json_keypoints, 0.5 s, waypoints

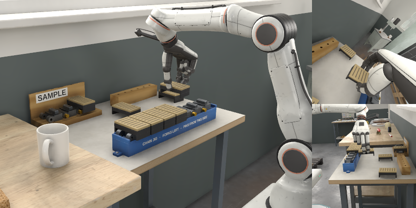R 634 -124 128, 1 -1 -100, 6 -100 1, 53, tips 22 30 176, 34 104 178, 9 104 178, -14 61 80, -31 60 72. Base. Camera -295 1049 538, 63 -71 -32, -75 -66 2
{"arm": {"points": [632.5, -122.4, 248.0, 631.8, -87.2, 127.6, 636.4, -159.9, 128.4], "thumb": [21.7, 29.9, 176.5], "index": [34.0, 103.9, 177.9], "middle": [9.4, 104.2, 177.7], "ring": [-14.2, 60.7, 79.7], "little": [-31.1, 59.5, 72.4]}, "base": [0.0, 0.0, 0.000]}

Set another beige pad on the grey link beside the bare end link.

{"arm": {"points": [526.8, -86.9, 263.6, 525.8, -58.6, 143.5, 525.9, -116.6, 143.8], "thumb": [24.4, 61.0, 168.5], "index": [31.6, 87.5, 174.1], "middle": [8.3, 88.8, 172.9], "ring": [-14.4, 61.1, 79.4], "little": [-30.6, 59.5, 72.4]}, "base": [0.1, -0.1, 0.000]}
